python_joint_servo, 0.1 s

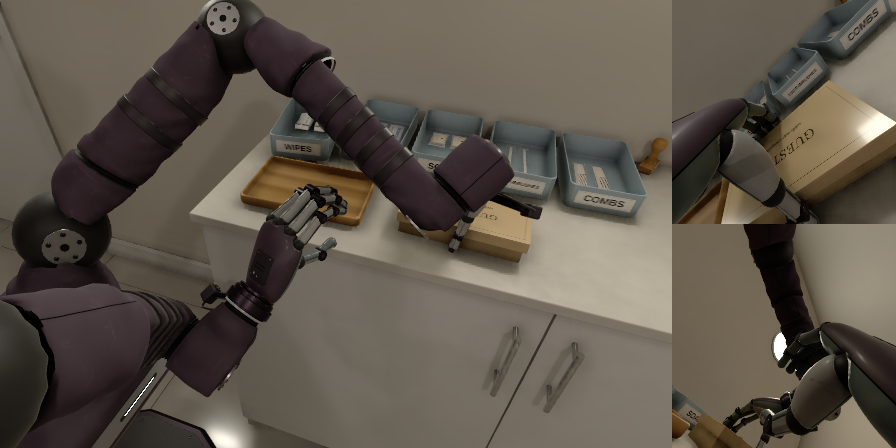R joints -30 61 29 125 -28 -94 -40, 388 357 107, 48 87 -9, -7 14 99, 59, tips 15 5 139, 21 79 140, 4 80 140, -12 80 135, -28 83 121. L joints 48 33 43 102 -97 85 118, 578 544 28, -8 24 -97, -8 -97 -24, 114, tips 14 22 138, 21 -109 140, 4 -108 140, -12 -109 136, -27 -100 123. Torso joints 405. Camera 555 -124 516, -24 74 -63, 95 33 2
right.servo_j([-0.519, 1.057, 0.499, 2.185, -0.485, -1.640, -0.701])
right.gripper.move(0.059)
right.move_thumb(0.015, 0.005, 0.139)
right.move_index(0.021, 0.079, 0.140)
right.move_middle(0.004, 0.080, 0.140)
right.move_ring(-0.012, 0.080, 0.135)
right.move_little(-0.028, 0.083, 0.121)
left.servo_j([0.829, 0.569, 0.744, 1.782, -1.692, 1.481, 2.058])
left.gripper.move(0.114)
left.move_thumb(0.014, 0.022, 0.138)
left.move_index(0.021, -0.109, 0.140)
left.move_middle(0.004, -0.108, 0.140)
left.move_ring(-0.012, -0.109, 0.136)
left.move_little(-0.027, -0.100, 0.123)
torso.move(0.405)

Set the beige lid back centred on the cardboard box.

right.servo_j([-0.519, 1.056, 0.499, 2.186, -0.484, -1.639, -0.701])
right.move_little(-0.027, 0.082, 0.120)
left.servo_j([0.826, 0.549, 0.761, 1.770, -1.674, 1.494, 2.032])
left.move_thumb(0.014, 0.024, 0.138)
left.move_index(0.021, -0.112, 0.140)
left.move_middle(0.004, -0.111, 0.140)
left.move_ring(-0.012, -0.112, 0.135)
left.move_little(-0.027, -0.103, 0.122)
